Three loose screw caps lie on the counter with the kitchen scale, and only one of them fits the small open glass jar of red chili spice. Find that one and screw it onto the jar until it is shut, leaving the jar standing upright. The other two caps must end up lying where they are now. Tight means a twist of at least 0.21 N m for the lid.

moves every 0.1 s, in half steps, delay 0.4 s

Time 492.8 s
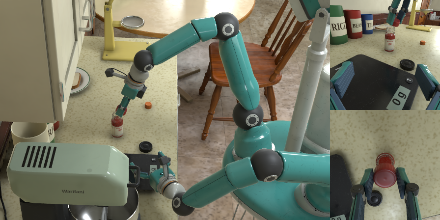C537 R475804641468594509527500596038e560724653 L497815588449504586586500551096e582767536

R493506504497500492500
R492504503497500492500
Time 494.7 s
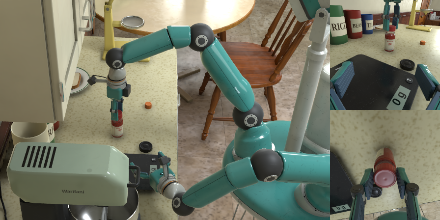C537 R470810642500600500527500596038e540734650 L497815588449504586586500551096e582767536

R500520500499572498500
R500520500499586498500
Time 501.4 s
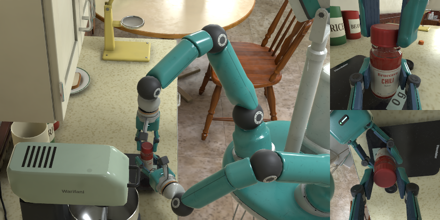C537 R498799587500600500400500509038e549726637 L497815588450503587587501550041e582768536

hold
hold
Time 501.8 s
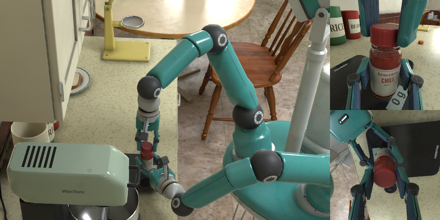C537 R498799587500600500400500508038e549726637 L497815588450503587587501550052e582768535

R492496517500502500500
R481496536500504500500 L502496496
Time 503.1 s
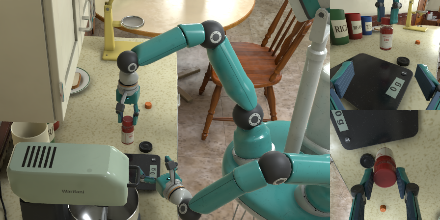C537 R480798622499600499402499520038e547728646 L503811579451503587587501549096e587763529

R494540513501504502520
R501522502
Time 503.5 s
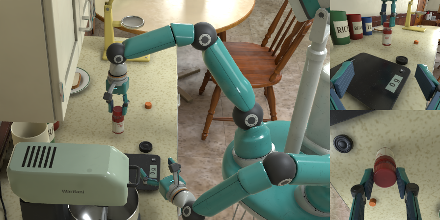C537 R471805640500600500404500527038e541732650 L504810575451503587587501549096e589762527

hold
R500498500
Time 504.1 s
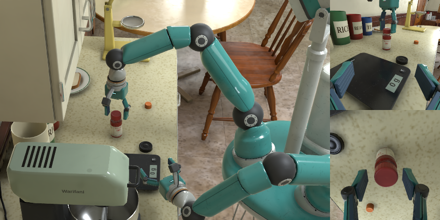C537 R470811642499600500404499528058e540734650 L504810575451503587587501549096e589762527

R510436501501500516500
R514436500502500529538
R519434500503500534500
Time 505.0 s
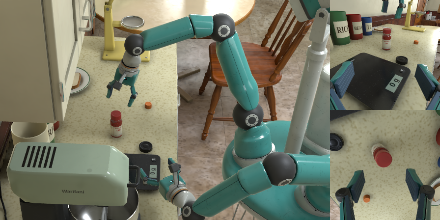C537 R474792642474597502407474528074e559724653 L504810575451503587587501549096e589762527

hold
hold
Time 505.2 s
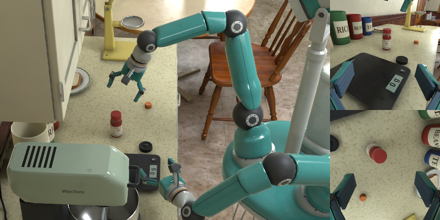C537 R477786642461592503412462528096e569722655 L504810575451503587587501549096e589762527

hold
hold
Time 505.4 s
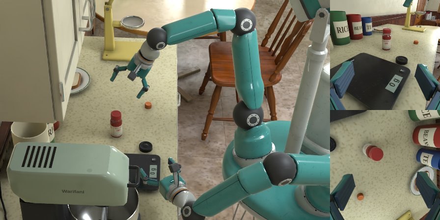C537 R478781641454589503415455528096e575721656 L505810575451503587587501549096e589762527

hold
hold
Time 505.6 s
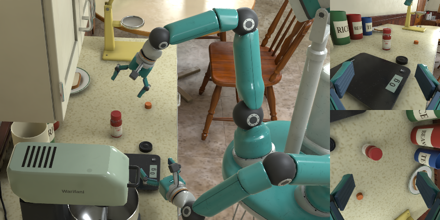C537 R479781641453588504416454527096e576721656 L504810575451503587587501549096e589762527

hold
hold
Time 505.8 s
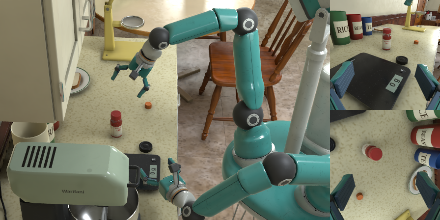C537 R479781641453588504416454527096e575721656 L504810575451503587587501549096e589762527

hold
hold
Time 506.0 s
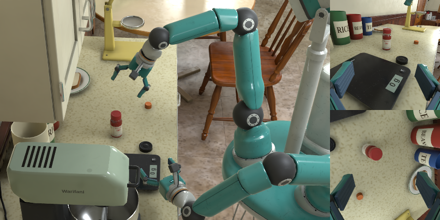C537 R479781641453588504415454527096e575721656 L504810575451503587587501549096e589762527

hold
hold
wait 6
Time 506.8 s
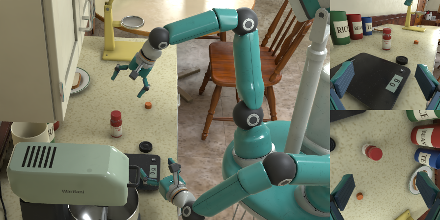C537 R479781641453588504415454527096e575721656 L504810575451503587587501549096e589762527

done
